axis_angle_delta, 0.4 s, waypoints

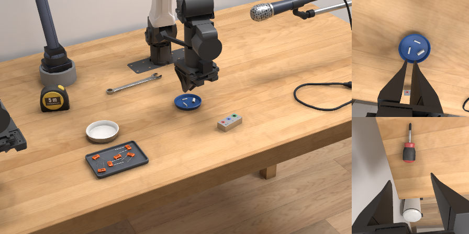R 400 -297 113, -8 -3 -100, 1 100 -3, 75. L 323 230 59, -1 0 -100, -3 100 0, 13. Camera 1432 -433 819, -73 41 -55, 51 86 -3

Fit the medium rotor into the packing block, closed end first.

left position: -0.3 -0.2 -4.3; rotation: 0.22 -0.89 0.41 0.8
